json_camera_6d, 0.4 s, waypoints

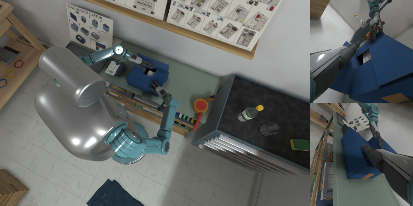R 26 -68 1253, -11 11 99, -44 -90 5, 29, tips 55 104 74, 26 144 97, 2 153 103. L -104 -267 1281, 28 39 87, -93 -12 35, 29, tips 56 -104 74, 27 -143 97, 4 -152 103. Base. Camera 2072, -1 -34 -94
{"right": {"position": [0.026, -0.068, 1.253], "rotation": [-0.892, 0.428, -0.144, -0.439, -0.897, 0.052], "gripper": 0.029, "thumb": [0.055, 0.104, 0.074], "index": [0.026, 0.144, 0.097], "middle": [0.002, 0.153, 0.103]}, "left": {"position": [-0.104, -0.267, 1.281], "rotation": [-0.241, 0.912, -0.333, -0.928, -0.117, 0.353], "gripper": 0.029, "thumb": [0.056, -0.104, 0.074], "index": [0.027, -0.143, 0.097], "middle": [0.004, -0.152, 0.103]}, "base": [0.000, 0.000, 0.000]}

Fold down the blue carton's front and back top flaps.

{"right": {"position": [0.026, -0.062, 1.260], "rotation": [-0.891, 0.429, -0.148, -0.443, -0.894, 0.070], "gripper": 0.015, "thumb": [0.055, 0.105, 0.074], "index": [0.026, 0.144, 0.097], "middle": [0.005, 0.147, 0.109]}, "left": {"position": [-0.129, -0.274, 1.222], "rotation": [0.007, 0.938, -0.348, -0.989, 0.058, 0.135], "gripper": 0.029, "thumb": [0.055, -0.104, 0.074], "index": [0.027, -0.143, 0.097], "middle": [0.004, -0.154, 0.102]}, "base": [0.000, 0.000, 0.000]}
